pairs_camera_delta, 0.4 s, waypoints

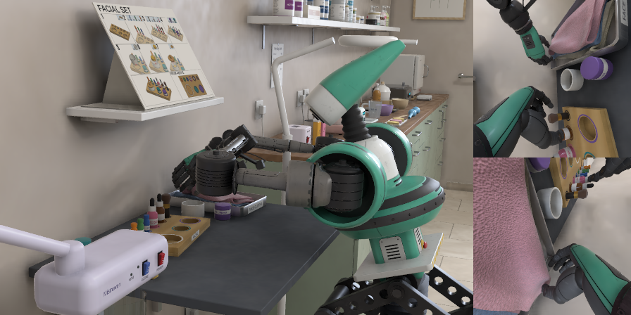R -171 93 2214, -52 61 60, -54 31 -79, 36, tips 15 21 124, 21 72 125, 4 73 125, -12 72 122, -27 75 109. L -125 93 1944, -59 80 -10, 39 17 -90, 32, tips 15 -14 124, 15 -79 125, 7 -44 74, -10 -40 66, -22 -39 60. Base. Camera 1343, 2 -98 -18

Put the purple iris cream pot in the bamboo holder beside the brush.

R: position x=-3 y=+0 z=-10 rotation rx=-4.7 ry=-2.4 rz=+2.9 grip=+1 thumb thumb_x=+0 thumb_y=-1 thumb_z=+0 index index_x=+0 index_y=+0 index_z=+0 middle middle_x=+0 middle_y=+0 middle_z=+0 ring ring_x=+0 ring_y=+0 ring_z=+0 little little_x=+0 little_y=+0 little_z=+0 | L: position x=+0 y=+0 z=+0 grip=+1 thumb thumb_x=+0 thumb_y=+1 thumb_z=+0 index index_x=-1 index_y=+0 index_z=+0 middle middle_x=+0 middle_y=+0 middle_z=+0 ring ring_x=+0 ring_y=+0 ring_z=+0 little little_x=+1 little_y=+0 little_z=+0 | base forward=+0 left=+0 turn_left=+0.0
